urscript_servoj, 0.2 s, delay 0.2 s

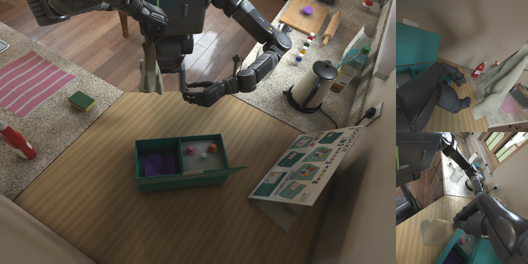R joints 113 40 -73 87 136 -95 -41, 374 -126 441, 0 0 -100, -25 97 0, 0, tips 16 43 125, 27 48 125, 8 52 127, -10 43 56, -22 42 51. L joints 65 42 -68 98 134 -38 9, 436 -8 253, -50 -79 -35, -81 57 -13, 34, tips 15 -23 124, 24 -71 125, 6 -71 125, -10 -40 66, -22 -39 59. Torso joints 393. Base. Camera 1045 -199 988, -49 22 -85, 22 97 12
servoj([1.9659, 0.6982, -1.2674, 1.5124, 2.3692, -1.6642, -0.7106]) # right
rq_move(255) # right
set_thumb([0.016, 0.043, 0.125]) # right
set_index([0.027, 0.048, 0.125]) # right
set_middle([0.008, 0.052, 0.127]) # right
set_ring([-0.010, 0.043, 0.056]) # right
set_little([-0.022, 0.042, 0.051]) # right
servoj([1.1411, 0.7380, -1.1880, 1.7029, 2.3360, -0.6693, 0.1494]) # left
rq_move(166) # left
set_thumb([0.015, -0.023, 0.124]) # left
set_index([0.024, -0.071, 0.125]) # left
set_middle([0.006, -0.071, 0.125]) # left
set_ring([-0.010, -0.040, 0.066]) # left
set_little([-0.022, -0.039, 0.059]) # left
set_torso([0.393])
set_base([0.000, 0.000, 0.0000])

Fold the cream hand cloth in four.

servoj([1.9879, 0.7057, -1.2672, 1.5182, 2.3568, -1.6502, -0.6588]) # right
set_thumb([0.019, 0.072, 0.111]) # right
set_index([0.019, 0.035, 0.119]) # right
set_middle([0.004, 0.036, 0.117]) # right
set_ring([-0.010, 0.042, 0.056]) # right
set_little([-0.021, 0.041, 0.051]) # right
servoj([1.1792, 0.6948, -1.3084, 1.7952, 2.2458, -0.4056, 0.3984]) # left
rq_move(165) # left
set_index([0.024, -0.070, 0.125]) # left
set_ring([-0.010, -0.040, 0.067]) # left
set_little([-0.021, -0.039, 0.060]) # left
